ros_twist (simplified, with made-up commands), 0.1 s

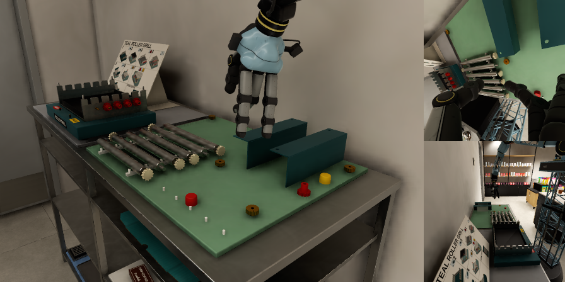R 446 -524 213, 21 49 -85, -60 -62 -51, 43, tips 0 -34 176, 30 125 157, 0 32 178, -30 124 157. Base. Camera -227 -853 384, 81 47 -36, 50 -86 0

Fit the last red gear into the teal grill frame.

twist: {linear: {x: -0.019, y: -0.235, z: -0.041}, angular: {x: -0.09, y: 0.73, z: -1.04}}
gripper: {position: 0.043}
thumb: {thumb_x: 0.000, thumb_y: 0.000, thumb_z: 0.000}
index: {index_x: 0.000, index_y: 0.000, index_z: 0.000}
middle: {middle_x: 0.000, middle_y: 0.000, middle_z: 0.000}
ring: {ring_x: 0.000, ring_y: 0.000, ring_z: 0.000}
cmd_vel: {linear: {x: 0.000, y: 0.000}, angular: {z: 0.00}}
